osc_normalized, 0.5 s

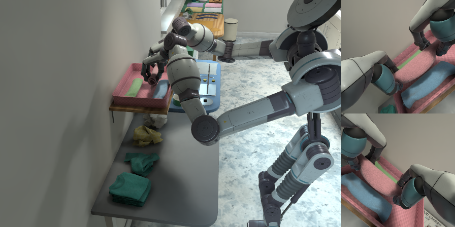R 761 -205 1202, 7 -1 -100, 98 18 6, 18, tips 22 39 152, 30 77 154, 6 78 154. L 761 -45 1199, 6 1 -100, -98 17 -6, 9, tips 21 -40 152, 30 -69 154, 6 -70 154. Base. Camera 456 1285 1892, 13 -82 -56, -99 -15 -1

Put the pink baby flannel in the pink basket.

[0.320, 0.040, -0.250, -0.006, 0.104, 0.002, 0.94, 0.000, 0.000, 0.000, 0.000, 0.000, 0.000, 0.000, 0.000, 0.000, 0.321, 0.045, -0.254, 0.008, 0.102, -0.002, 1.00, -0.004, -0.013, -0.006, 0.001, 0.006, 0.004, 0.000, 0.000, 0.000, 0.000, 0.000, 0.000]
